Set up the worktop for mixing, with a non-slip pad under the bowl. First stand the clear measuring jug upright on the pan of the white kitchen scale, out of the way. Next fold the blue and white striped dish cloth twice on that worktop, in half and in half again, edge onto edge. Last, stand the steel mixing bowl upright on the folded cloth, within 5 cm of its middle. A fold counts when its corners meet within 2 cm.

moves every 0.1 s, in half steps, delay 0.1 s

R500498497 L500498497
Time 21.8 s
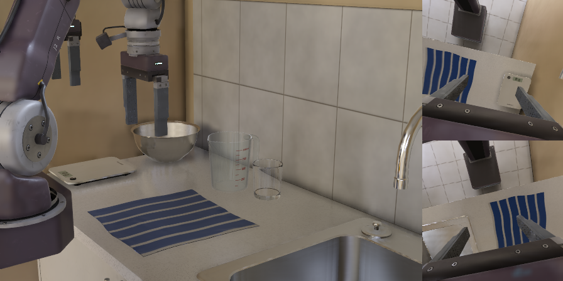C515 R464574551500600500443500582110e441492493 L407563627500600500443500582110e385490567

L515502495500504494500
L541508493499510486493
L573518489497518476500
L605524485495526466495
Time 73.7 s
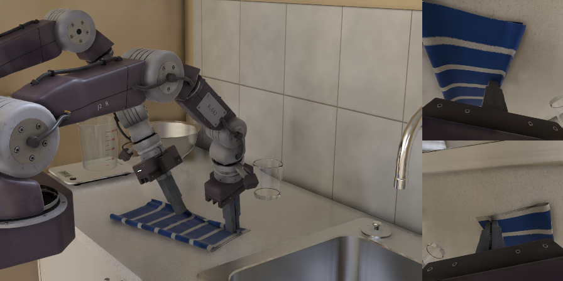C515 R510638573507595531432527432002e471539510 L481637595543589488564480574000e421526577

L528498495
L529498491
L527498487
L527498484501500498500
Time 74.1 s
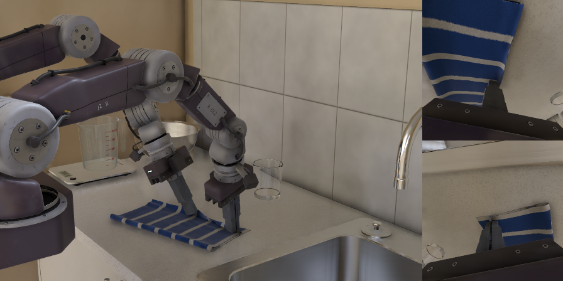C515 R510638573507595531432527432002e471539510 L487638594543590488564480574000e424529576

L527496484
L519498487
L513498490
hold
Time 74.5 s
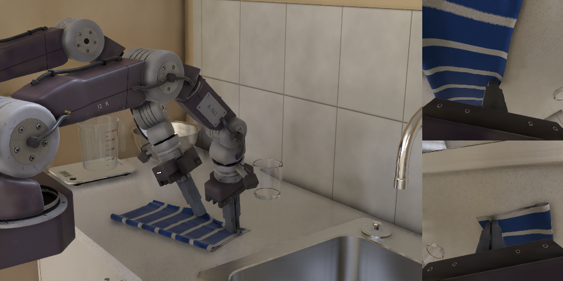C515 R510638573507595531432527432002e471539510 L492638592543589488564479574000e427530573

hold
L498498499
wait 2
L503498497
L507500492
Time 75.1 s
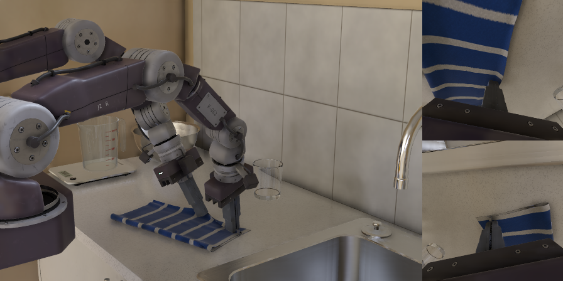C515 R510638573507595531432527432002e471539510 L493637591543589488564479574000e427531573

R500498500 L509502492
R502498501 L509504492
R502498501501498498500 L505504494
R500498500503500497510 L501504496
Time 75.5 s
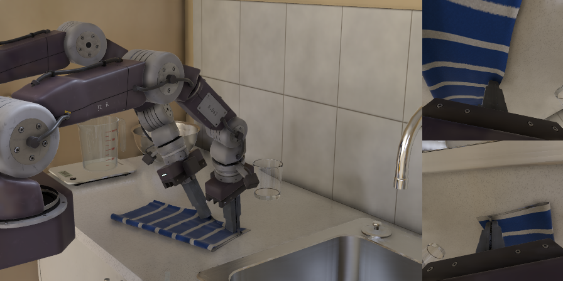C515 R510638573507595531432528432002e471540510 L495638590543589488564479574000e428532572

hold
L498500499
R500498497
hold
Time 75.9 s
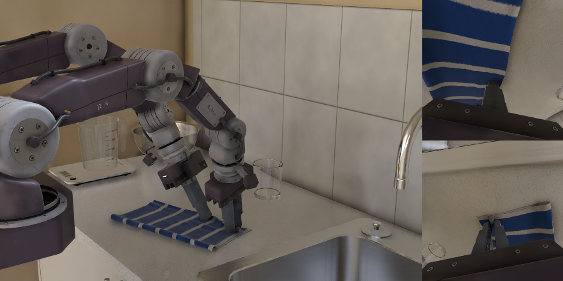C515 R510638574508594532433529432012e470539510 L495639590543589488564479574000e428533572

R501498498
R502496501503500500508
R505494504504500498500
R507494504504500495500
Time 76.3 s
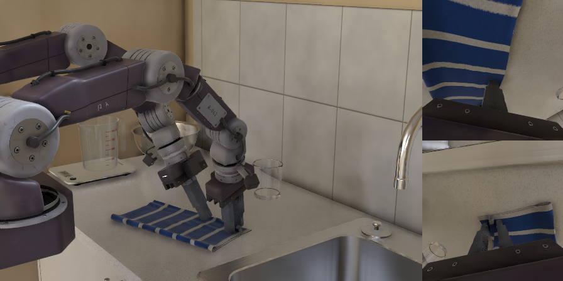C515 R511638574508594533433530432020e471539510 L495639590543589488564479574000e428533572

R506496502
R503496503503500497500
hold
R498498499500500500503
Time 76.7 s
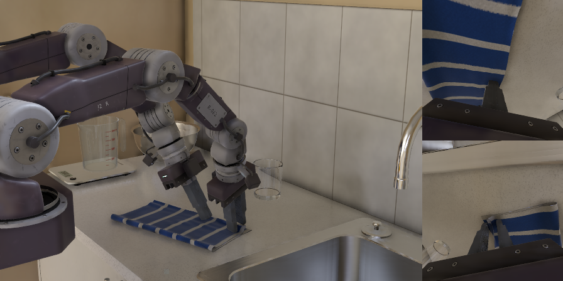C515 R512638575511593535433533433020e471539510 L495639590543589488564479574000e428533572

hold
hold
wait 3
R504496501501500498500
R509496505503500497494
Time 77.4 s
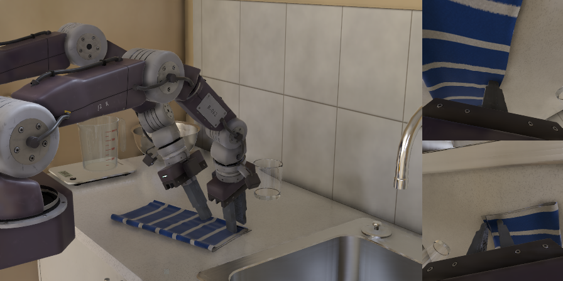C515 R512638575510593535433532433023e471539510 L495639590543589488564479574000e428533572

R515498510504500495500
R518498516505500497492
R521500518505500497500
R520500517504500495500
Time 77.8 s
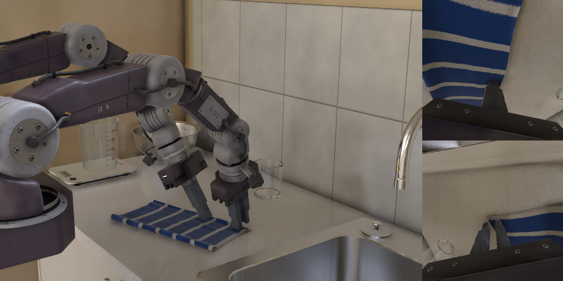C515 R515637578512592537434535434015e471542510 L495639590543589488564479574000e428533572

R512502510
R505502504503500497500
R500502500
R498502499
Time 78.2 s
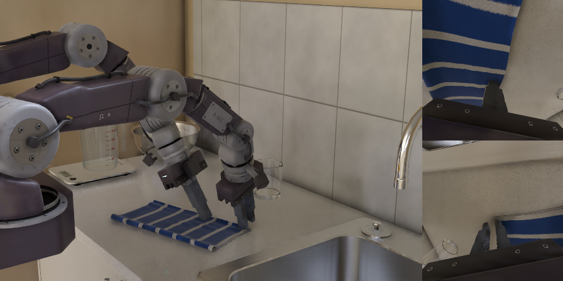C515 R518638580514591539435538434015e472547510 L495639590543589488564479574000e428533572

hold
hold
R498494496 L498492499
R498486496499500502500 L498484496
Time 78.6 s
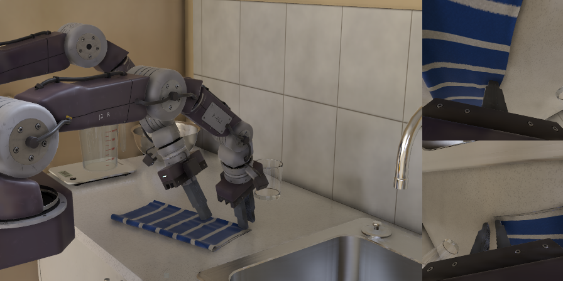C515 R518638580515591539435539435015e472547510 L495639590543589488564479574000e428533572

R498470490 L498468496
R497456482497500503500 L498456493502504501510
R493448468496502505500 L498448487506510502506
R492448457495504506500 L499450480509516505510
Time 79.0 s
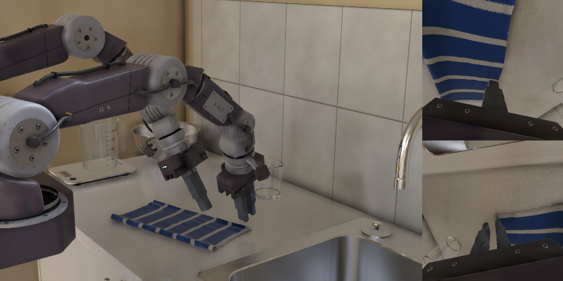C515 R518632578513592538434536434015e472541509 L495632590543590488565479573000e427528571

R490454441495504506500 L501458474513528506500
R488462429493506508500 L502470464518538510516
R487468417492508509500 L501478462522544511500
R486472412491510511500 L503484460524546512508
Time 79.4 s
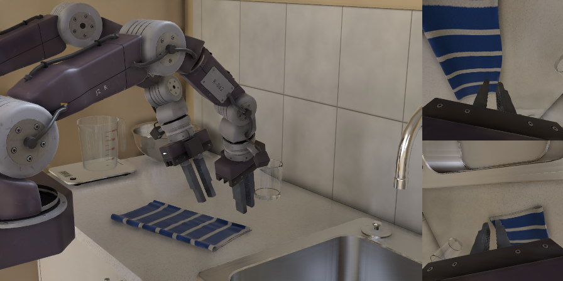C515 R516623566510594534430531436015e472526504 L495624584535593489581476554018e428522566

R483474409491510511500 L503488463525548511500
R482476408491510511500 L503492466525548511508
R480478406490510512500 L505496470525548511500
R479478408490510512500 L506502471526548509508
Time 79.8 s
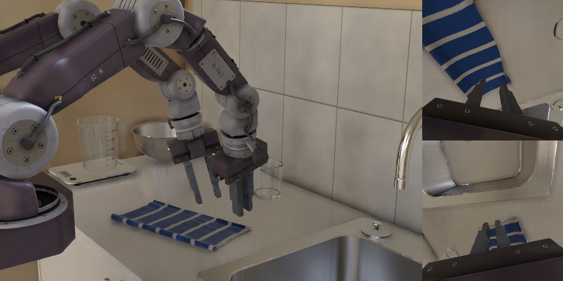C515 R513618547506596528423522440015e471514496 L496622577524597496596477518034e431520559

R476480408491512511500 L511506475528548508500
R473482408491514511500 L512510476528546508508
R470484409490516512500 L515514479529546509500
R466486410491516513500 L520516480530546508508
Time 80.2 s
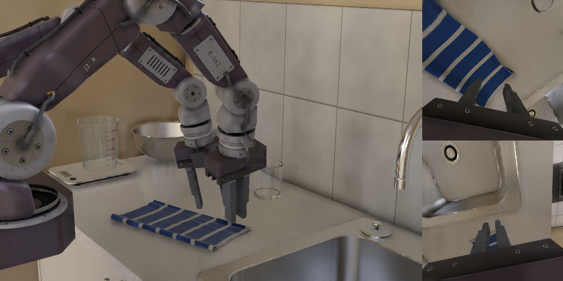C515 R508614528501598522417513446015e470504487 L499624572518598509597484480050e434522551

R467488413492514512500 L523518480530546505500
R470488419492514512500 L524518481529544504504
R474490432492512509500 L520516483523536504500
R479492451493508508500 L516510487517526502500
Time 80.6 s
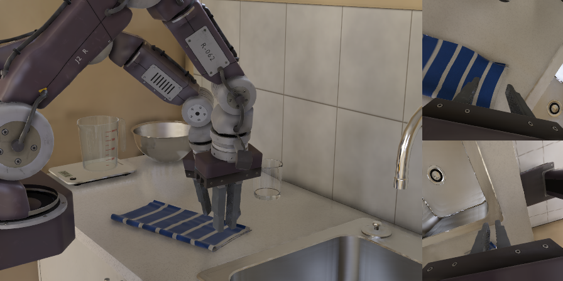C515 R502611510495598518411503455015e467498478 L504628568519595523585496447062e438527544

R487496475496504505500 L507506495510514501500
R494498492
hold
hold
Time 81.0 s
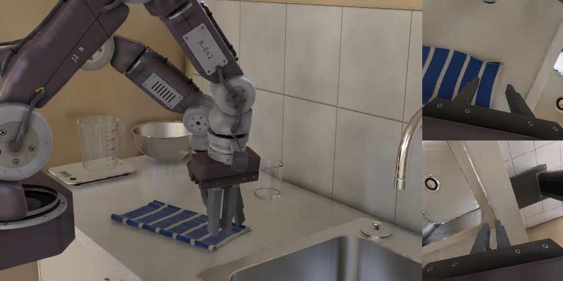C515 R501610505493598516409500458015e467496475 L506630566520594527580500440062e440530541

hold
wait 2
R496498502 L496498502
L495498503
hold
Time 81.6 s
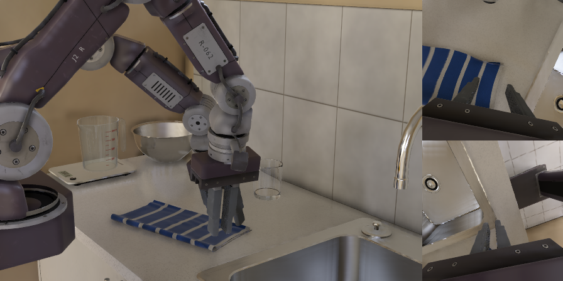C515 R500610505492598516410500457015e467496476 L506630567521594527580500440062e439530541

hold
hold
L498512499
L498528499
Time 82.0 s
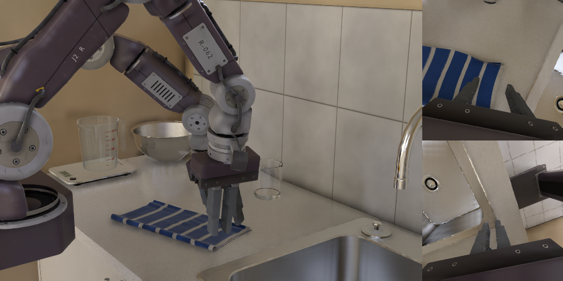C515 R500610506492598516410500457015e466496476 L506630567521594527580500440062e439529541

L498540499
L497542500
L497532500
L496518502500500500493
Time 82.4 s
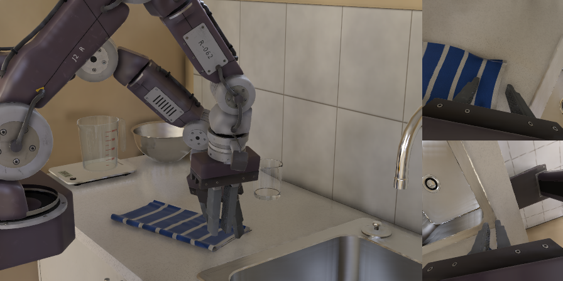C515 R500610506492598516410500457015e466496476 L506638567520594527580500440062e441535541

R497498500 L492506503
L488502505500500500482
L488500508
L488500508500498500490
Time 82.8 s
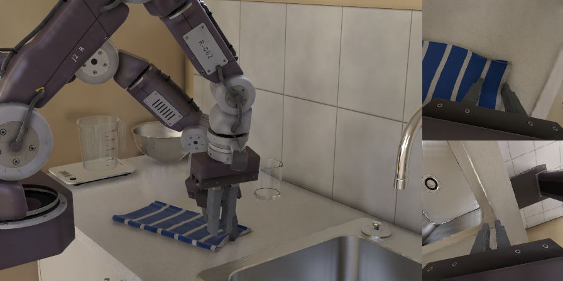C515 R500610505492598516410500457015e466496476 L505640567520594527580500440044e441536542

L488500508500498500490
L488500508500500500490
L487500510500500500490
L485500508498500499490
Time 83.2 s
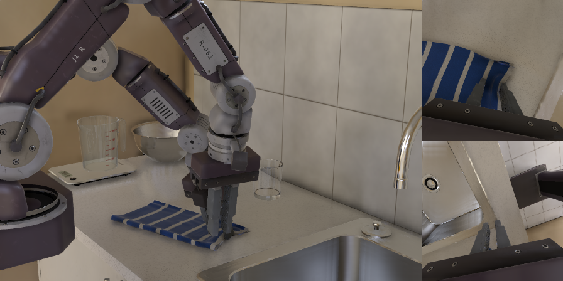C515 R500610506492598516410500457015e467496476 L503640569520594528580501440034e441535543

L486500507498500499490
L488498508500500500490
L488492508502500501490
L484480510502500501490
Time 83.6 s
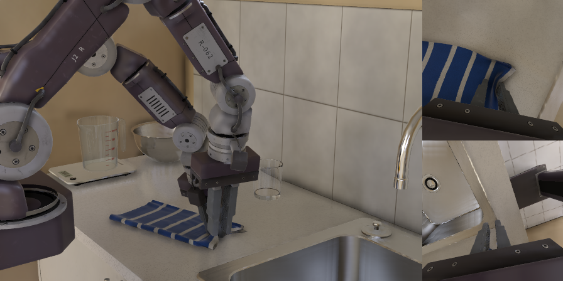C515 R500610506492598516410500457015e467496476 L501640571520594527580500440013e440533544

L474452518505500504493
L461426527506500508486
L446420538508500512500
L434430546511500515500
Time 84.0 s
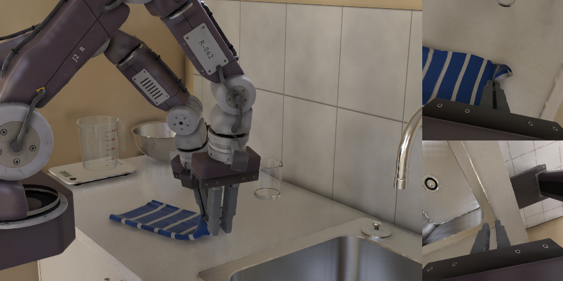C515 R500610506492598516410500457015e466496476 L495629575517594530580505440003e437524545

L425450554513500516500
L419468560513500519500
L416490565513498519500
L418508561513498516500
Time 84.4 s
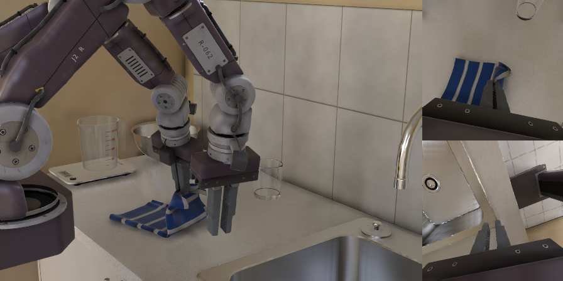C515 R500610506492598516410500457015e467496476 L479619587506592538578519441003e431514548

L431516549511500512500
L449514535506500508500
L472508518
hold
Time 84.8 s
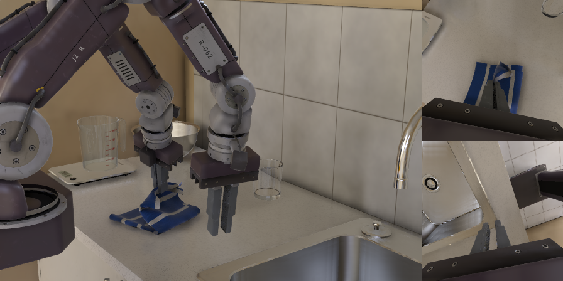C515 R500610506492598516410500457015e467496476 L467623596499590543577528442003e428512552

L497498500502500501500
L498498499
hold
hold
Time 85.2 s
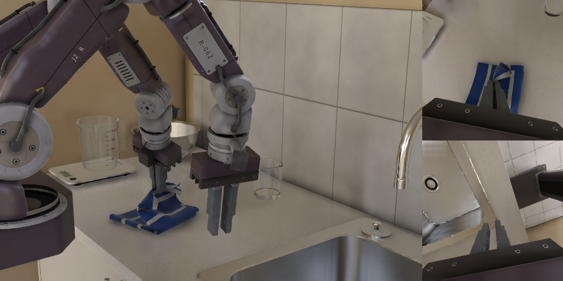C515 R500610506492598516410500457015e466496476 L466623596498590544576529443003e428513553

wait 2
L496498502
L492496503502500501500
L486494507503500503500
L485492508
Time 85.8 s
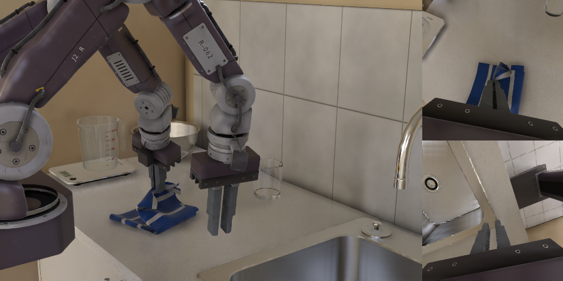C515 R500610506492598516410500457015e467496476 L466622597498590544576530443003e428512553

L486494507503500503500
L489496504
L493498502
hold
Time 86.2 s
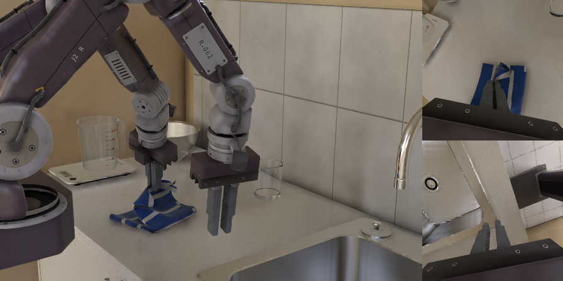C515 R500610506492598516410500457015e467496476 L463622598497589546576532443003e428512553

L497498500
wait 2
L496514502500502503500
L492532503
L489548506502500501500
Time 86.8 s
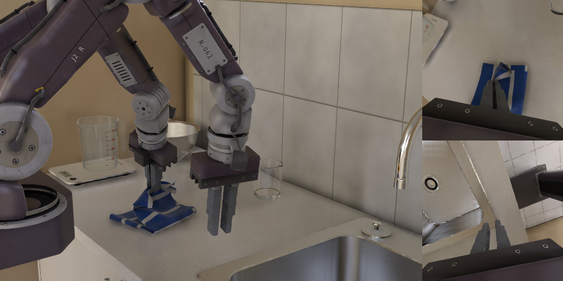C515 R500610506493598516410500457015e467496476 L463624599496589546575533443003e428512553

L488554508502500501500
L488548508
L486536507502502501513
L490520502
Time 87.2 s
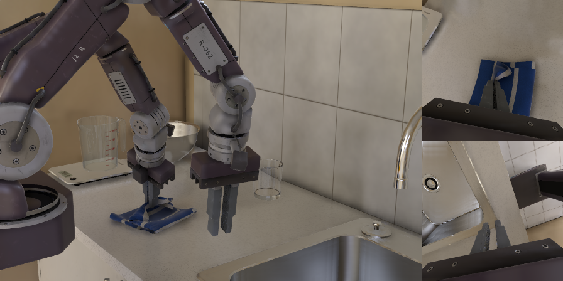C515 R500610506492598516410500457015e467496476 L461634601495588546575534443003e432520556

hold
hold
L497496500
L495492503
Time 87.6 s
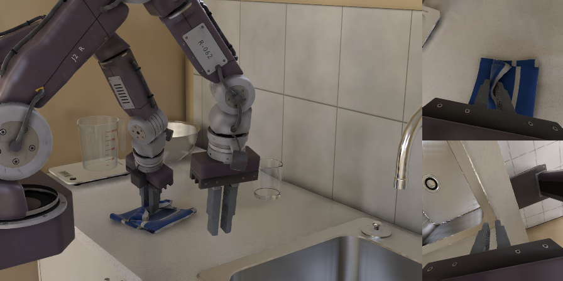C515 R500610506492598516410500457015e466496476 L460636601495588547574535443016e432522556

L488486508500500500506
L480484514
L473484519501500498505
L468492522
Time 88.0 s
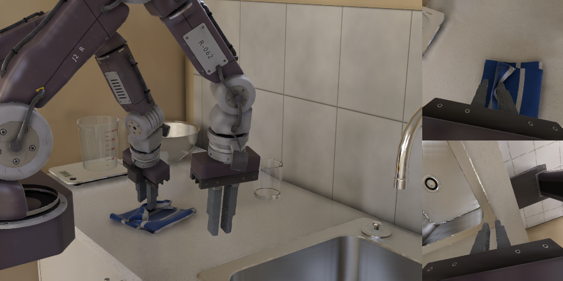C515 R500610506492598516410500457015e467496476 L457634603495588547574535443027e431519557

L466498524500498500505
L465504525
L466504524500500500500
L473484519
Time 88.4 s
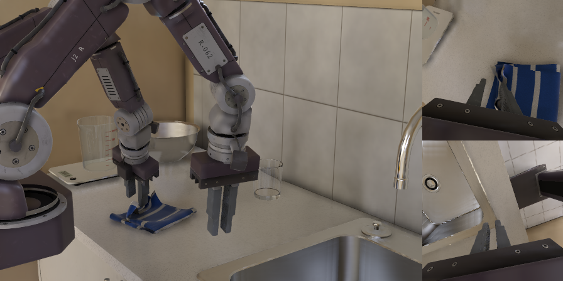C515 R500610506492598516410500457015e467496476 L451634608495588547575534443032e428517561

L480462511
L488452505
L494454500500500500503
L498470499
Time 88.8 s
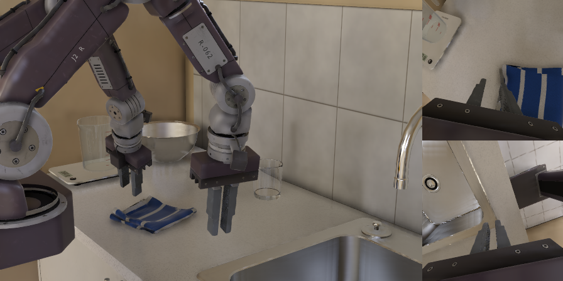C515 R500610506492598516410500457015e467496476 L447626611496588547574534443032e423512562

hold
hold
hold
hold
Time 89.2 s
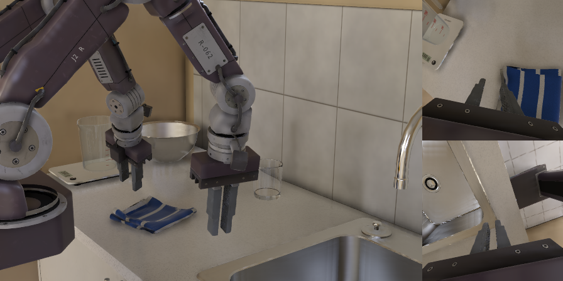C515 R500610506492598516410500457015e467496476 L448624611495588547574534443035e422509562

hold
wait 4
L500500500
hold
L498498499
